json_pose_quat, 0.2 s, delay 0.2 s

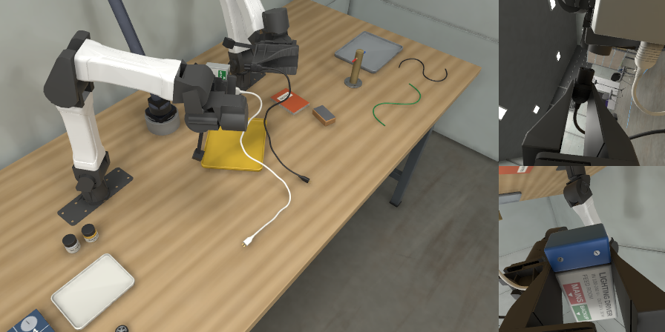R 241 -13 216, -49 83 -28, -87 -50 4, 55. L 296 66 299, 46 -85 27, 16 -22 -96, 19. Camera 793 -588 865, -41 53 -74, 79 62 0
{"right": {"position": [0.241, -0.013, 0.216], "rotation": [0.287, -0.686, 0.410, 0.528], "gripper": 0.055}, "left": {"position": [0.296, 0.066, 0.299], "rotation": [0.208, -0.138, 0.588, -0.770], "gripper": 0.019}}

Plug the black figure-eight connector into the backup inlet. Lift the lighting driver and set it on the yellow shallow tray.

{"right": {"gripper": 0.045}, "left": {"gripper": 0.009}}
